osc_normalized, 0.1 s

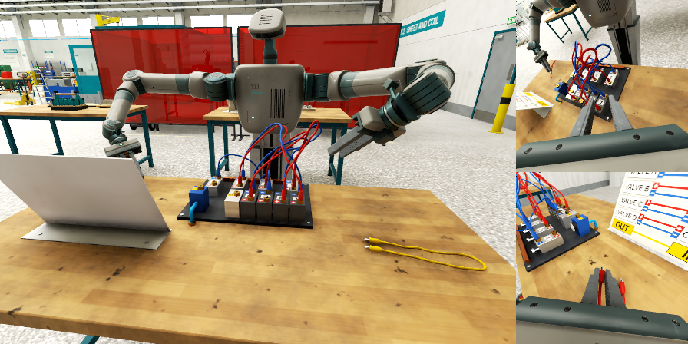R 441 -471 934, 49 64 -59, 69 -70 -18, 13. L 584 243 1105, -50 -56 -66, -53 80 -28, 34. Base. Camera 1347 117 1327, -93 -12 -36, -13 99 0

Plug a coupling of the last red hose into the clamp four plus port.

[0.001, 0.057, 0.090, 0.041, 0.133, -0.064, 0.99, 0.000, 0.000, 0.000, 0.000, 0.000, 0.000, 0.47, 0.000, 0.000, 0.000]
